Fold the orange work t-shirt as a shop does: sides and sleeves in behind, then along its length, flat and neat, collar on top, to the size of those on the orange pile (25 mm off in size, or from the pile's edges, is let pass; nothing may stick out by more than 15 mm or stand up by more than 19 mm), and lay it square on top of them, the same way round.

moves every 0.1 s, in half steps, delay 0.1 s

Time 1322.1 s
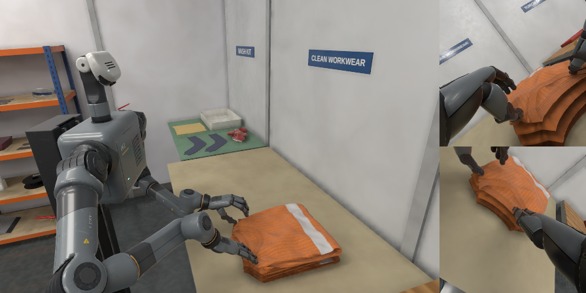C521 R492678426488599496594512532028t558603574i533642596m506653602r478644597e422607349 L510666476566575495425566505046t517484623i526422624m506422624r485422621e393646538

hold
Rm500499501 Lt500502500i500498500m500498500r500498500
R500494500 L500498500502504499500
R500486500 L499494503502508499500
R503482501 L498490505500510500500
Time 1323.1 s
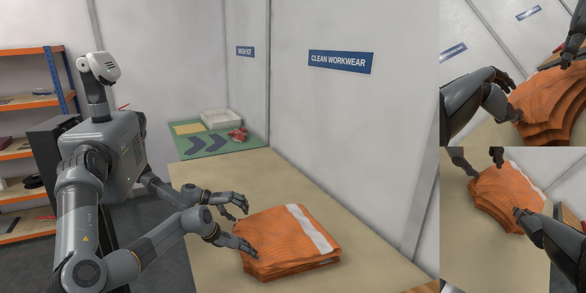C521 R493672426488599496594513531028t558603574i533642596m506653602r478644597e423604349 L509663478565575486427566516049t517486623i527421624m506420624r484420621e394643548

R512474504501502497500 L500492515500518500500
R515474505 L500492517500518500500
R517474506 L500492517500520500500
R520476507 L500496517501522502500
R522476506 L501498519501522502500
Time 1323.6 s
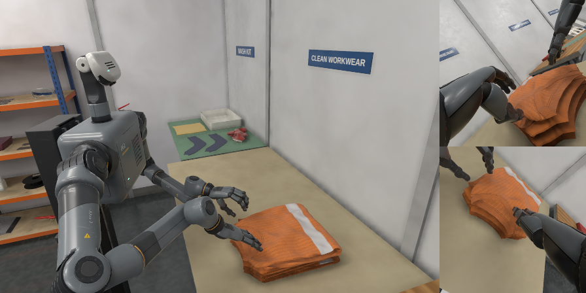C521 R497665427489599497595511530028t558603574i533642596m506653601r478644597e426603349 L509661481562575476430566528049t517486623i527421624m506420624r484420621e396639557

R522478506500502500500 L504498520500520500500
R525478507 L503498518500520500500
R525480509499502498500 L501500519500520500500
R525482509 L502502521500520500500
R525484507 L503504518501520502500
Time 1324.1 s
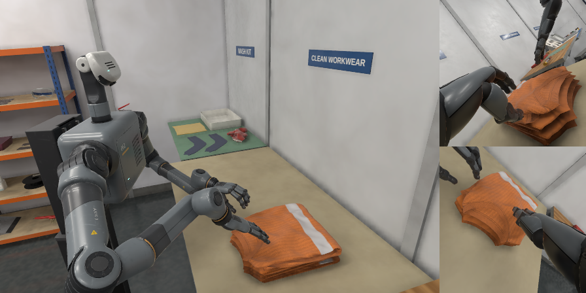C521 R504659429490599497595511529028t558603574i533642596m506653601r478644597e431603351 L510661486555575465437566542049t517486623i527421624m506420624r484420621e399634567

R525484509502500499500 L502504516501520502500
R525484509502502499500 L502506516500520500500
R525486507 L504506516500520500500
R525488507 L503506514500518500500
R523490508499500498500 L503508512500516500500
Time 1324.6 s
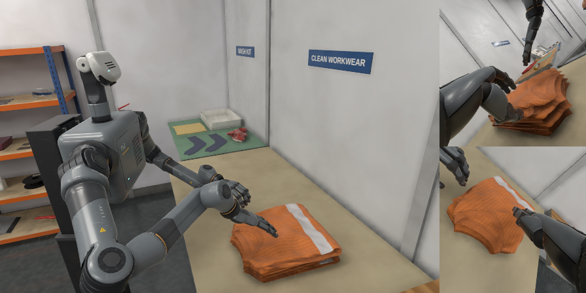C521 R511655431490599497596510528028t558603574i533642596m506653601r478644597e437603354 L510662490547576455446565553049t517486623i527421624m506420624r484420621e402630571

R521490509 L502510510501516502500
R520490507501502497500 L501510508501516502500
R519492505e516494507 L500510506500514500500e512502497
R517494506 L501508504500512500500e510504494
R514494503 L501506502500510500500
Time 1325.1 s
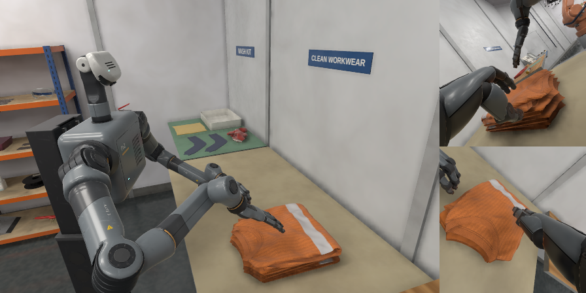C521 R517653433491600498596509527028t558603574i533642596m506653601r478644597e441603356 L510664493540576449454565561049t517486623i527421624m506420624r484420621e406630572

L501504502
hold
R500500500
R500500500
hold
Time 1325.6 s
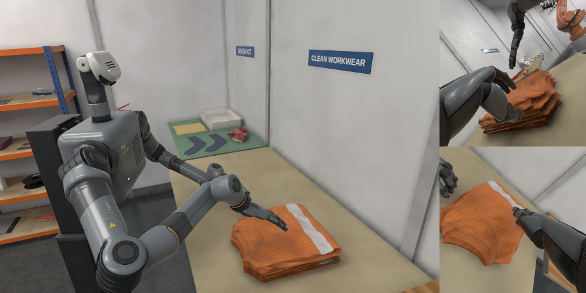C521 R519652434491600498596509527028t558603574i533642596m506653601r478644597e443603357 L510665493537576447457565563049t517486623i527421624m506420624r484420621e407630571

Rt511493504i499496506m500498503
Rt523468520i498486515m500488511r501495505
Rt514439538i497472523m500475518r501487512
Rt480416544i497471520m500464518r502477517
Rt440416529i498482510m500469511r503470517
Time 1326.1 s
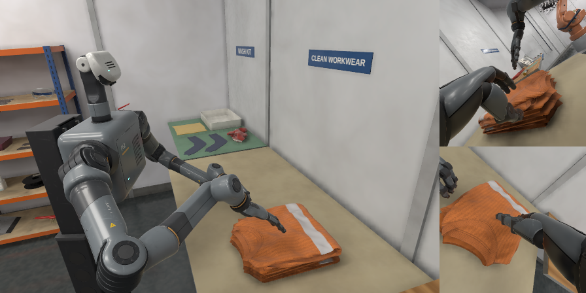C521 R519652434491600498596509527051t578560603i531622616m506633616r479635606e443603357 L510665493537576447457565563049t517486623i527421624m506420624r484420621e407630571

Rt445443511i499489505m500482505r502478511
Rm500492502r501488505
Rt488489497r500496502
Rr500498501
hold
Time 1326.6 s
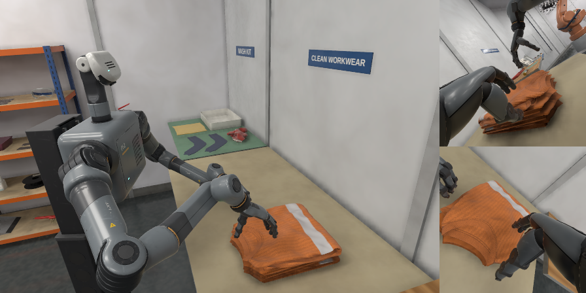C521 R519652434491600498596509527096t518488622i529606623m506607625r482608621e443603357 L510665493537576447457565563049t517486623i527421624m506420624r484420621e407630571

Rt499503501i500498501m500497500r500497500
R498500505t500509502i499492501m500491500r501491500 L501500497
R498502512t500513502i499489501m500488500r501489500 L503500497500502500500
R498502516499500498500t500513501i499489500m500488500r501489500 L505500496
R497504519501500497500t500511500i499493499m500488500r501489500 L505500496
R495504519501500497500t500509499i499493499m500488500r501489500 L504498494
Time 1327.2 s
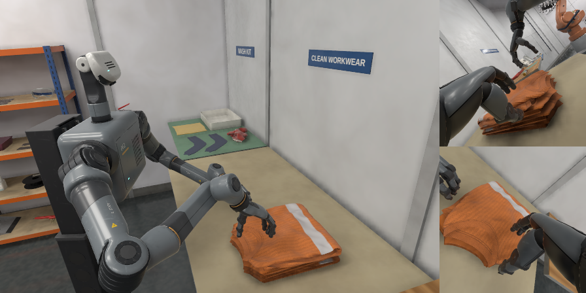C521 R518652436492600497596508527077t517500624i528593626m506595625r483595621e443604358 L511665492537576447457565563049t517486623i527421624m506420624r484420621e408630571

R495504519t500510500i499490500m500488500r501489500 L504498494500502500500
R496504521501500497500t500511500i499489500m500488500r501488500 L504500494
R496506523t500511500i499489500m500488500r501488500 L504500494498502501500
R496508523501500497500t500509500i499488500m500488500r501488500 L506498493
R494508524t500509500i499488500m500494500r500495500 L506498493
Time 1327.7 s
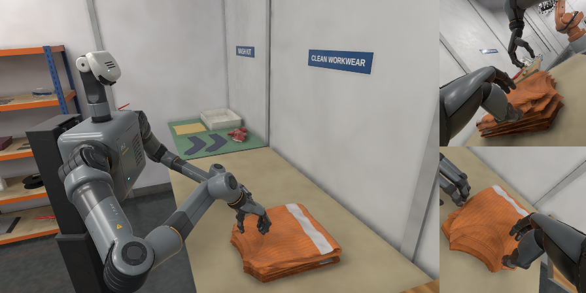C521 R517654442494600498596506527044t517516624i526579625m506576625r485577621e445607361 L512665491536576446458565564049t517486623i527421624m506420624r484420621e410630570

R494508524501500497500t500504500i499494500m500495500r500494500 L506498493499502498500
R495510526500500496500t500503500i500496500 L506500493
R495512526t500501499i500498499 L506500493500502500500
R494512524501500497500t500506499i500496499m500498499 L506500493
R494512524501500497500t500501500i500499500m500500499 L506500493500502500500
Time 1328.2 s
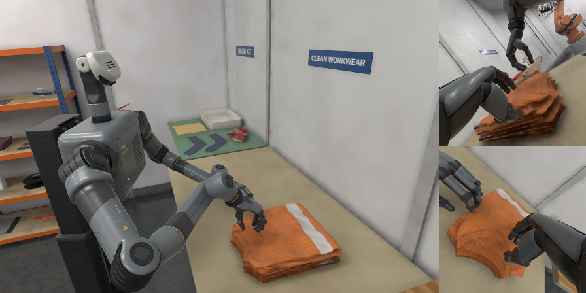C521 R516656448497600499596504527026t517524624i525567625m506567625r486567621e446611365 L514665489536576445459565564049t517486623i527421624m506420624r484420621e412631569

R494514524501500497500t500504500i500498500m500499500 L505500491
R496516521501500497500t500499500i500502500m500501500 L505498491498502501500
R495518519501500497500 L506500493
R495518519501500497500m500501500 L506500493499502498500
R497520519501500497500 L506500493
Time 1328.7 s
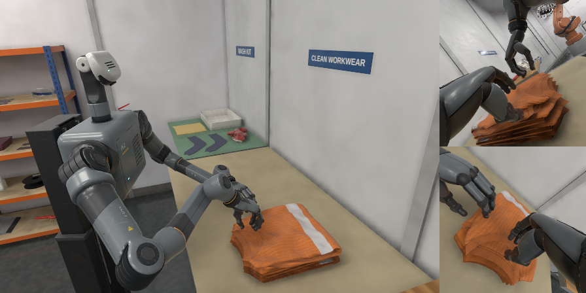C521 R515661455499600500596501527023t517527623i525566624m506567624r486567621e447615369 L515665487534575444460566564049t517486623i527421624m506420624r484420621e415631568

R498520516501500497500 L506500493
R497518514500500496500 L504500494500502500500
R496518512 L504500494
R497520508501500497500 L504500494
R499520507 L504502494498500501500
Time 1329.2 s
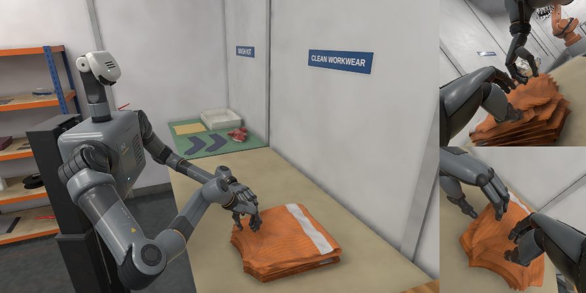C521 R514666459502600500596498527025t517526623i525567624m506567624r486567621e446618372 L517665485534575443462566564049t517486623i527421624m506420624r484420621e417632567

R499518507 L502502495498502501500
R500514504501500497500 L502502495
R499512503
L499502498
hold
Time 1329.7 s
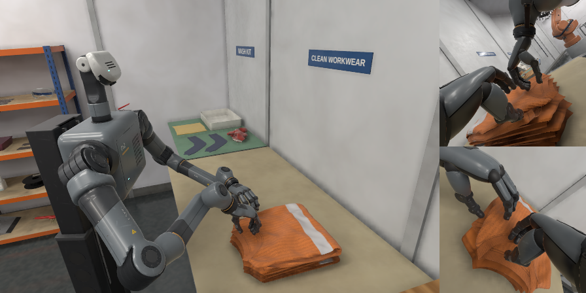C521 R514671461503600501596497527025t517526623i525567624m506567624r486567621e445621374 L518666484533575442462567564049t517486623i527421624m506420624r484420621e418632566

hold
hold
R500502500
R500504500
R500504500
R500504500
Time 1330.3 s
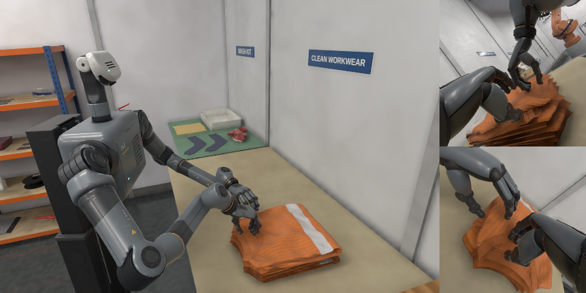C521 R514671460503600501596497527025t517526623i525567624m506567624r486567621e445621374 L518666484533575442462567564049t517486623i527421624m506420624r484420621e418632566

R500504500
R500504500e504496499
R500504500
R500504500
R500504500
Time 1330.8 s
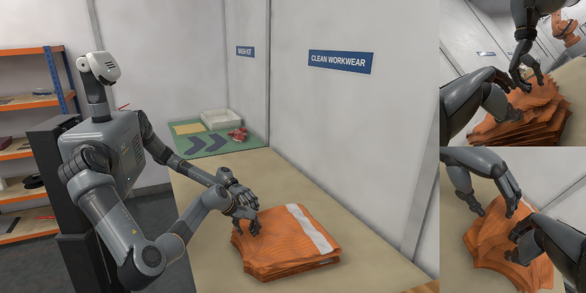C521 R514672460503600501596497527025t517526623i525567624m506567624r486567621e445621374 L518666484533575442462567564049t517486623i527421624m506420624r484420621e418632566

R500504500
R500504500
R500504500
R500504500
R498506501
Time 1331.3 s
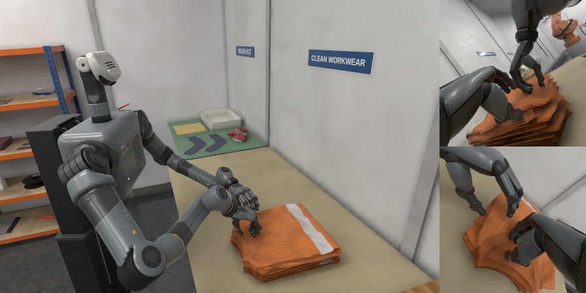C521 R514674460503600501596497527025t517526623i525567624m506567624r486567621e445621374 L518666484533575442462567564049t517486623i527421624m506420624r484420621e418632566

hold
R500504500
R500504500
R500506500
hold
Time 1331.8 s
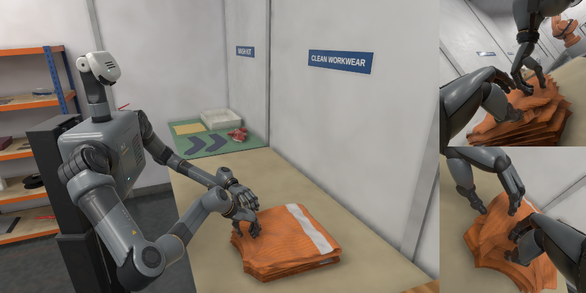C521 R514675461503600501596497527025t517526623i525567624m506567624r486567621e445621374 L518666484533575442462567564049t517486623i527421624m506420624r484420621e418632566

R499504498
R499504498
R500506500
R500506500
R500506500
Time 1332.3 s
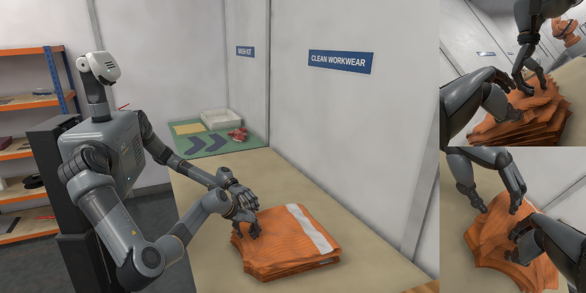C521 R514676461504600501596496527025t517526623i525567624m506567624r486567621e444622374 L518666484533575442462567564049t517486623i527421624m506420624r484420621e418632566

R500508500t500501500r500499500
Rt500505499i500499500m500499500r500495500
R499510498t500509498i500497499m500498499
R500500500
Ri500497500
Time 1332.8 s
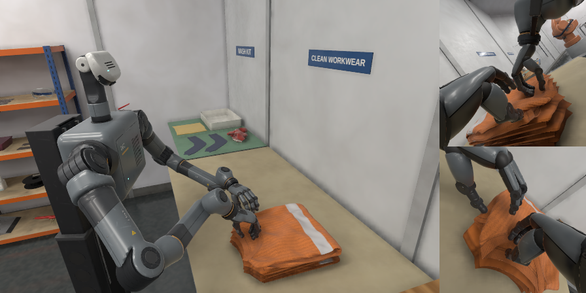C521 R514676461504600501596496527017t517532622i525566624m506566624r486563621e444622375 L517666484533575442462567564049t517486623i527421624m506420624r484420621e418632566

Rm500499500
Rt500501500i500498500
Rt500502500m500499500r500499500
Ri500498499m500498500
Rt500491502i500504501m500503501r500505500
R499502498i500505501m500503501
Ri500505502 L500502500
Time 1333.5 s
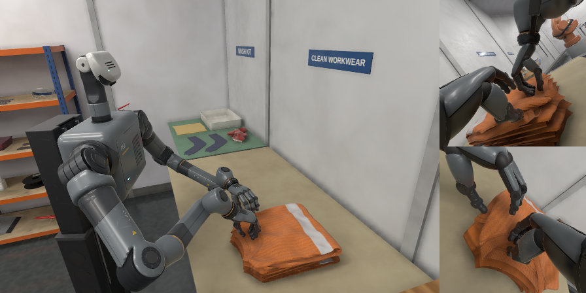C521 R514676461503600501596496527013t517534622i525564624m506564624r486563621e444622375 L518666484533575442462567564049t517486623i527421624m506420624r484420621e418632566

Ri500505502r500502500 L500504500
L500506500
L500506500
Ri500504500 L502506499
Ri500505500 L502504499
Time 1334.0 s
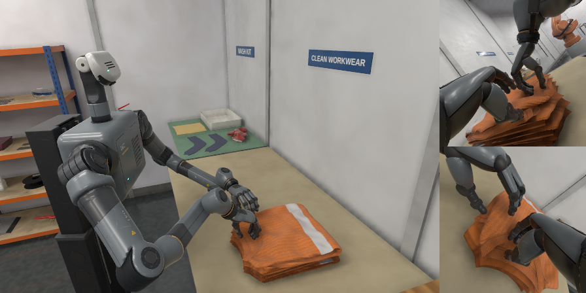C521 R514676460504600501596496527023t517527623i525566625m506567624r486567621e444622374 L517667484533575442462567564049t517486623i527421624m506420624r484420621e418633565

L500504500
L500504500
L500506500
hold
L501504502
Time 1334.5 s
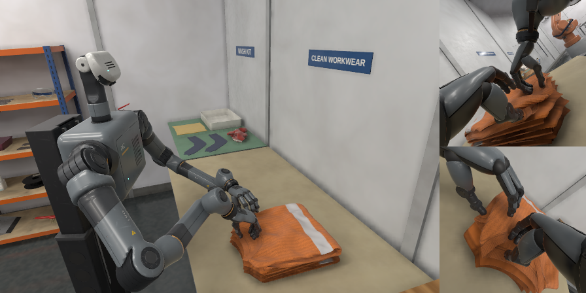C521 R514676460503600501596496527024t517527623i525567624m506567624r486567621e444622374 L517668483534575442462567564049t517486623i527421624m506420624r484420621e418633565

L501506502
L502506499
Ri500504501 L502506499
hold
L500504500
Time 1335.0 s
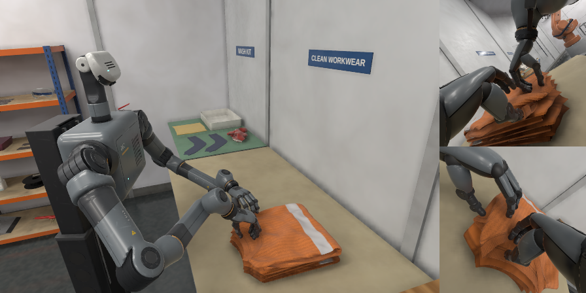C521 R514676460503600501596496527024t517527623i525567624m506567624r486567621e444622374 L518669484533575442462567564049t517486623i527421624m506420624r484420621e418634564

Ri500503501 L500504500
L500506500
L500506500
R500500500 L502500499t500502500
hold
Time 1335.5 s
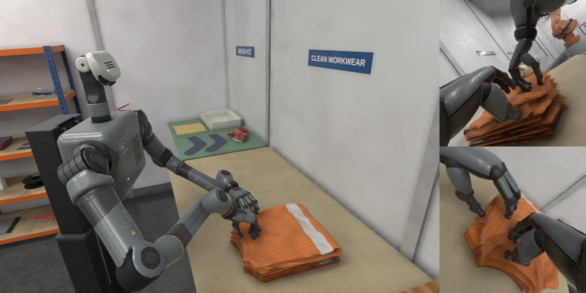C521 R514676460504600501596496527024t517527623i525568625m506567624r486567621e444622374 L517670484533575442462567564048t517485623i527421624m506420624r484420621e418634564

Ri500502501
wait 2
Ri500502500 Lt500502501
L500502500t500498500i500503500m500503500r500503500
R502504499 L498502501497508499500t500492500i499508500m500508500r501508500
R502506499 L498504501497514497500t500499500i500501500m500501500r501506500
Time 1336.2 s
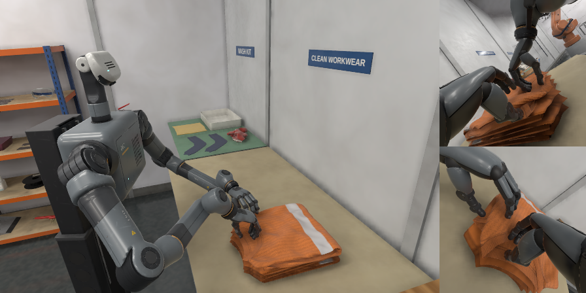C521 R513676460504600501596496527024t517527623i525568625m506567624r486567621e444622374 L517670484533575442462567564046t517485624i526422624m506422624r485422621e418634564

R502508499i500502500 L499504498497510497500t500495500i500502500m500501500r500505500
R502508499i500502500 L501504497497504497500t500497500i500504500m500504500r500503500
R501508497 L501506497497500499500t500496500i500504500m500505500r500504500
L502504495497500499500t500496500i500504500m500505500
L502504495496500500500t500498500i500501500m500501500r500504500
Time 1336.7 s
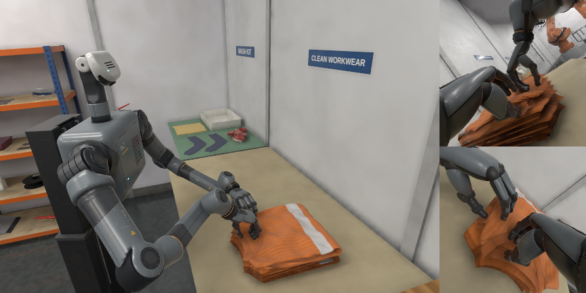C521 R514676460504600501596496527024t517526623i525567624m506567624r486567621e444622374 L517671483531572438468569565033t517478624i526428624m506428624r485430621e419635562

L503506497496500500500t500494499i500504500m500501500r500504500
Rt499500500 L503506497497500499500t500499500i500501500r500501500
L502502495497500497500t500496500i500502500m500502500r500502500
Ri500502501 L503500492t500502500i500499500r500497500
L503502492497500499500t500502500
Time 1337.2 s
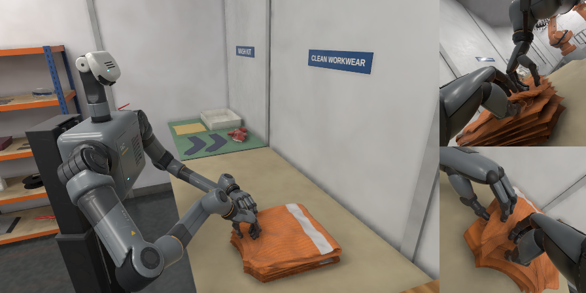C521 R514676460504600501596496527024t517526623i525567624m506567624r486567621e444622374 L517672482532569435469572562026t517473623i525431624m506430624r486434621e419636560

L505502491497500499500
L505502491497500499500t500502501
Ri500503501 L503500492497500499500i500501500
Rt500500501 L503502492495500498500
L503502490
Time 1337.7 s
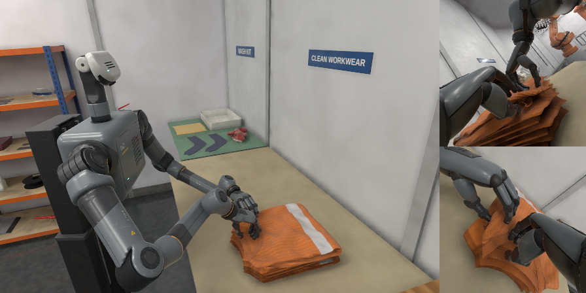C521 R514676460504600501596496527024t516526623i525567625m506567624r486567621e444622374 L518671480533567434470574560028t517475624i526431625m506431624r485431621e419637558

L505502491497500499500t500502500
L504502494
hold
hold
Rt500499499 L500500500495498498500t500495500i500504500m500505500r500505500
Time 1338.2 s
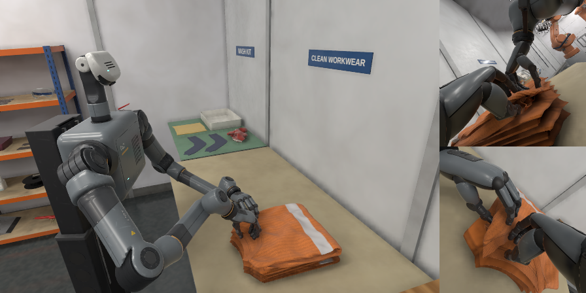C521 R514676460504600501596496527023t517527624i525567625m506567624r486567621e444622374 L518671479533566432471575559028t517476624i525431624m506431624r485430621e420638556

L499498503490498496500
Rt501499499 L501494502492500497500t501497500i500501500m500501500r501506500
L503492501t501493498i500503499m500501499r500505500
L504492500t501489497i500506499m500503499r500504500
Rt500500501 L504494499t501489497r500503500
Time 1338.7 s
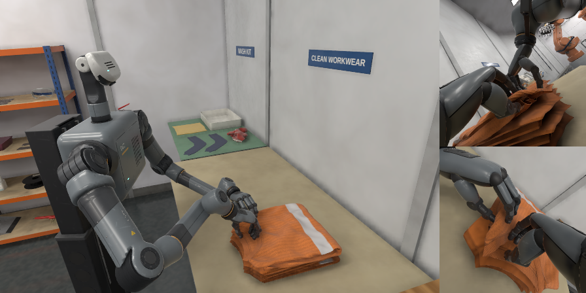C521 R514676460504600501596496527024t517526623i525567625m506567624r486567621e444622374 L518670479535562430472579555017t517469623i525436624m506435624r486438621e418639554

Ri500504500 L505494496i500504499
L504496494m500502500r500502500
L504496494t500500501i500501500m500501500
Rt499500500 L504496494t500502501i500500501
L505498496t500503501r500501500
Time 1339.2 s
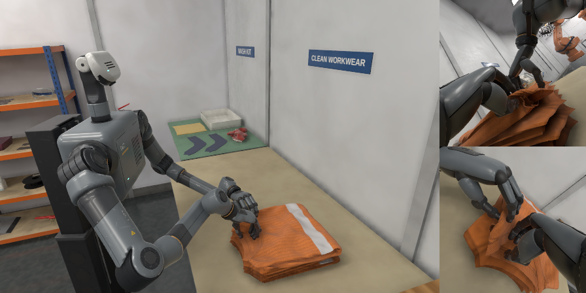C521 R514676460504600501596496527024t517527624i525567624m506567624r486567621e444622374 L519668478535562430472579555007t518463622i525440624m506438624r486441621e419639554

Lr500502500
Lt499502501
Rt499500499i500503501 Li500499500m500500501
Lt500501501
Lr500501500
Lm500501500
Ri500503501 Lr500501500
Li500501500
Lt500498500i500502500m500501500
L501502502t500497499
Ri500503501 L500502504t500497499i500502499m500501499r500501500
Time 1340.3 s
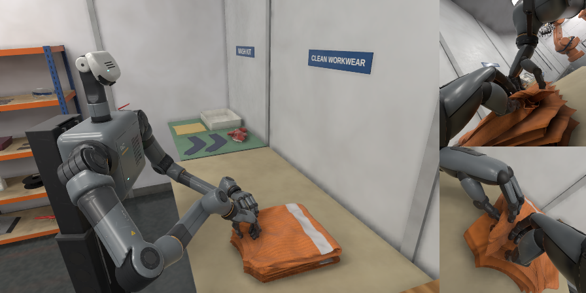C521 R514676460504600501596496527024t516527623i525567625m506567624r486567621e444622374 L519668477535562430472579555010t517466623i525440624m506439625r487444621e419639554

L500502504t500497499m500502499
L500502504i500501500m500501500
Rt500500501 Lr500501500
L501502502
L501502502
hold
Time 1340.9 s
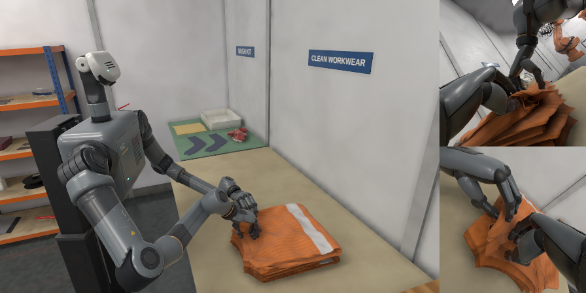C521 R514676460504600501596496527024t516527624i525567625m506567624r486567621e444622374 L519668479535562430472579555006t517464623i525441624m506440624r487445621e419639555

Rt501499500 Li500501500
hold
hold
Lm500501500
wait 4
Lt500498500r500501500
hold
Rt500499500 Li500501500
Li500502500m500501500
Lr500501500
L501502502t500498499i500502499m500502499
L500502504t500497499
L499502507
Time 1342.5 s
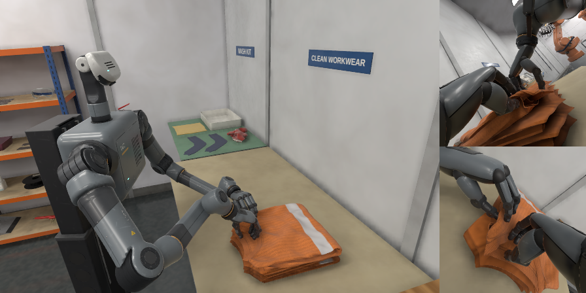C521 R514676460504600501596496527024t517526624i525567625m506567624r486567621e444622374 L519669479535562430472579555005t517463623i524442624m506442624r487447621e419639555

Rt499500500 L497504508
L497504508m500501500
L497504508
L497504510
L497504510
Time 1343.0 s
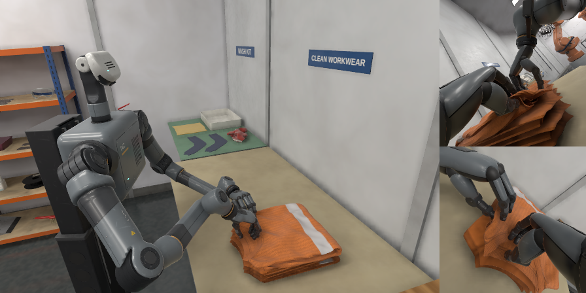C521 R514676460504600501596496527024t516526624i525567625m506567624r486567621e444622374 L518669481535562430472579555005t517463623i524442624m506442625r487447621e418639555

L499504507
L499504507
L499504507t500498500
Rt501500500 L499502507
L499502507
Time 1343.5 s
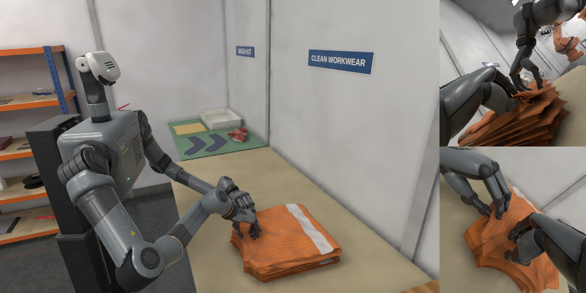C521 R514676460504600501596496527024t516526624i525567625m506567624r486567621e444622374 L517670483535562430472579555004t517462623i524442624m506442625r487447621e417639556

hold
Li500502500r500501500
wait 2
Lt500498499m500502499
hold
Ri500504500 L499502503
Lm500501500
L499500503
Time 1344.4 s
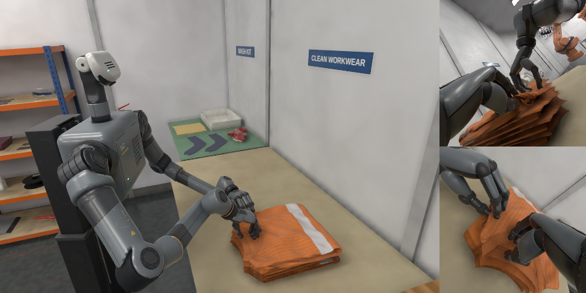C521 R514676460504600501596496527024t517527623i525567624m506567624r486567621e444622374 L516671484535562430472579555003t517462623i524443625m506443624r487447621e416639557

Rt499500500i500503501 L498500505
L496502506
L496502506
L498502505
L498502505
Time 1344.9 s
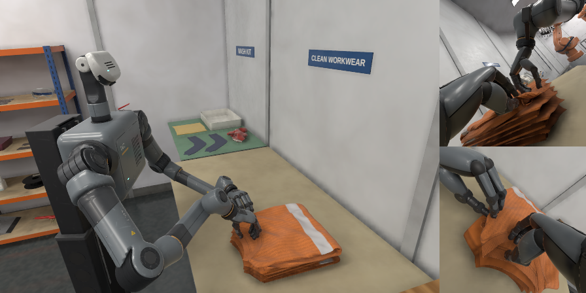C521 R514676460504600501596496527024t516527623i525567624m506567624r486567621e444622374 L515671485535562430472579555001t517461622i524444624m506443624r487448621e415639557

Rt500499500i500503501 L498502505
L498502505
hold
L499502503
Ri500503501 L499502503
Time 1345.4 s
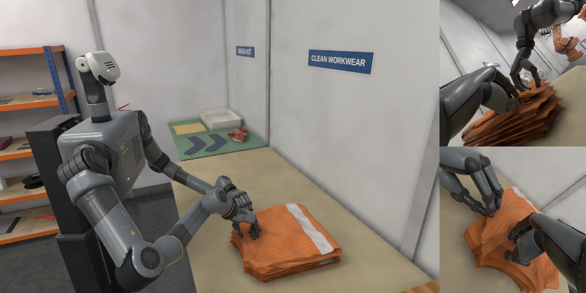C521 R514676460504600501596496527024t516526623i525567625m506567624r486567621e444622374 L514671486535562430472579555000t517460622i524444624m506443624r487448621e414638558

Lt500499501i500504500m500505500r500505500
hold
Rt501500500 Lt500499501i500504500m500505500
R502500499500500500500 Lt500497500i500504500m500505500
Lt500496500i500505500m500505500
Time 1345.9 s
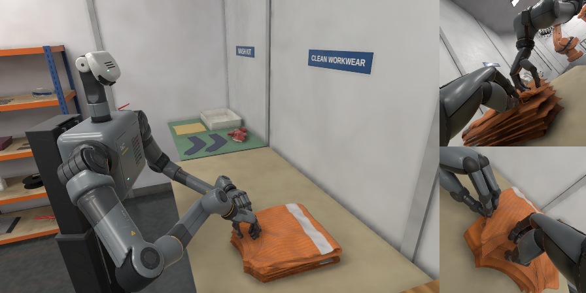C521 R514676460504600501596496527024t517526623i525567625m506567624r486567621e444622374 L514671487535562430472579555000t517460624i524447625m506449625r487452621e414638558

Lt500495500i500505499
Lt500494500
R500502500t499500500 Lt501495499m500503499
Ri500502500 Lt501492497i500505498
L501500502i500504499m500502499r500499500
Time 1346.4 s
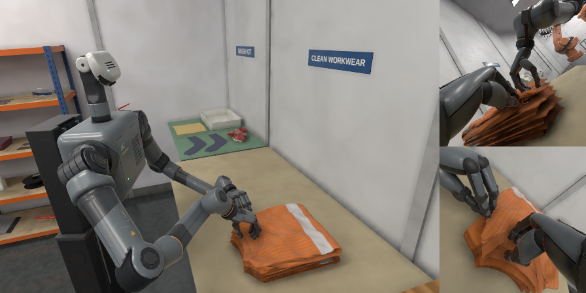C521 R514676460504600501596496527024t517526623i525568625m506567624r486567621e444622374 L514671487535562430472579555000t516460625i524450625m506451626r487452621e414638558

R502496499 L500498504501496504500t501501499i500495501m500493500r499491501
R500490500499500503500 L497496508505492507500t501514500i502482502m500482500r498476502
R500486500 L495494509506490510500t501520499i502476500m500479500r498478500
R500484500499500503500i500499500 L495492509506488510500t500518499i502481499m500481499
R499482498499500503500i500498500 L495490509506488510500i501488498r499492498
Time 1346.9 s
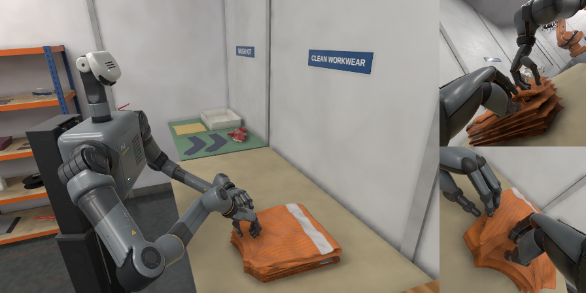C521 R514674460503600501596497527025t516526623i526569625m506567624r486567621e445621374 L514670488536566434464575556026t517475624i525433626m506433625r485431622e412637561

R499480498499500503500 L493488509506488510500
R501480497499500503500 L493488509507486512500i500498500
R500480496500500504500 L493488509508484514500
R500478494 L493486509508484514500
R498478494499500503500 L490484508508486514500
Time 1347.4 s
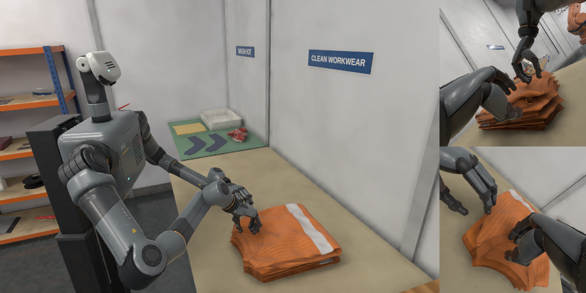C521 R514668459500600500596500527024t516526623i525567625m506567624r486567621e446619373 L512667492535576445447565555040t517482623i526425625m506425624r485425621e407631570

R498478494498500505500 L490482508509484516500
R499478492 L491482506509484516500
R498478490500500504500 L493482503509484516500
R497478488498500505500 L490482502510484515500
R497476488 L490480502511482517500
